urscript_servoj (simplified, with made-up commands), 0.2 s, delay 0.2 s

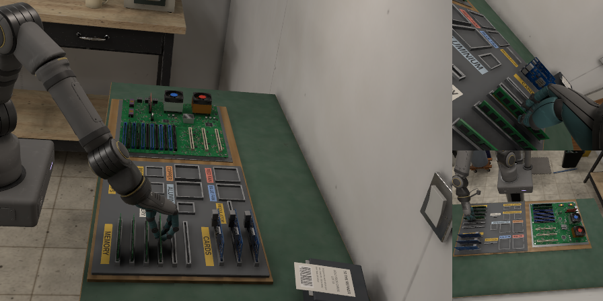R joints 44 19 5 115 59 24 -88, 453 -227 47, 4 -2 -100, 100 -4 4, 0, tips 12 33 105, 20 45 106, 5 46 106. Torso joints 544. Base. Camera 381 -1149 798, 17 85 -49, 98 -12 13
servoj([0.7615, 0.3280, 0.0789, 2.0081, 1.0223, 0.4210, -1.5306])
rq_move(255)
set_thumb([0.012, 0.033, 0.105])
set_index([0.020, 0.045, 0.106])
set_middle([0.005, 0.046, 0.106])
set_torso([0.544])
set_base([0.000, 0.000, 0.0000])

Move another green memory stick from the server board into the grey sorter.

servoj([0.7673, 0.3408, 0.0857, 2.0062, 1.0367, 0.4134, -1.5492])
rq_move(254)
set_thumb([0.012, 0.034, 0.105])
set_index([0.020, 0.044, 0.106])
set_middle([0.005, 0.045, 0.106])
set_base([0.000, 0.000, -0.0003])
